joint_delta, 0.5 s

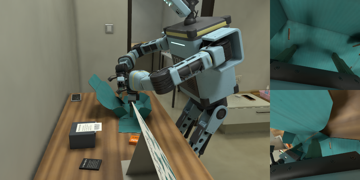R joints 80 55 -87 108 85 -40 62, 454 -158 842, 17 59 -79, -22 -75 -62, 0. L joints 87 10 -97 90 67 -79 68, 412 -16 795, 0 0 -100, -28 -96 0, 109. Torso joints 462. Base. Camera 718 1097 1333, -26 -91 -33, -96 27 2

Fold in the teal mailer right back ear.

R466571526520583526393500 L497499497495496505498501
